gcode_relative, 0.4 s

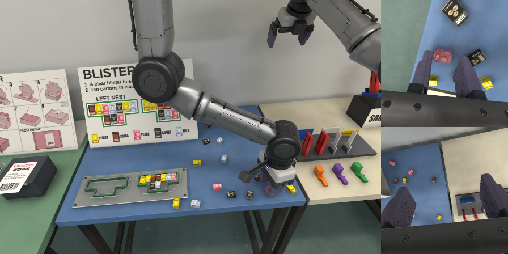R 269 -135 324, 37 0 -93, 0 -100 0, 94. L -81 -13 36, 0 0 -100, 98 20 0, 35. Base. Camera -456 207 576, 78 0 -63, -6 -100 -6

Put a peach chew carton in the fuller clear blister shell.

T2 G91 G1 X-0.6 Y-1.1 Z-3.5 A0.1 B0.0 C0.6 S34.7
